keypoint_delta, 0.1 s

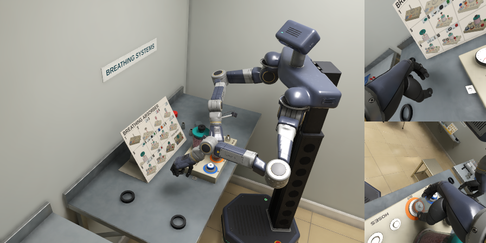R 222 1005 1229, 1 100 0, 6 0 -100, 40, tips 15 19 124, 24 74 125, 6 74 125, -10 42 56, -22 41 51. L 31 1000 1036, 0 100 0, 98 0 -20, 31, tips 15 -24 124, 24 -70 125, 7 -70 125, -10 -40 66, -22 -39 60. Base. Camera 1928, 2 56 83, 100 -3 0

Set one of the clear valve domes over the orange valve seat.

R501502499501499487499499516t501520496i499490498m500490497r500499500l501499501 L500500500504500499495500501t500500500i500500500m500500500r500500500l500500500 B500500500
